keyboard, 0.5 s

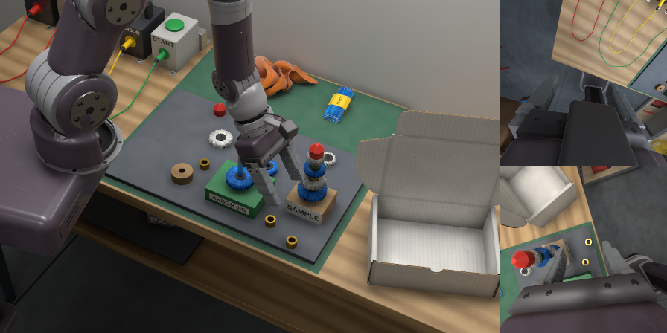R 88 1084 1023, 40 87 -29, -58 0 -82, 68. L -537 912 1419, 0 100 0, 96 0 -29, 94. Base. Camera 1229, 2 71 70, 100 -3 0

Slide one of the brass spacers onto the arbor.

R> d18 f69 s24 e8 L> d1
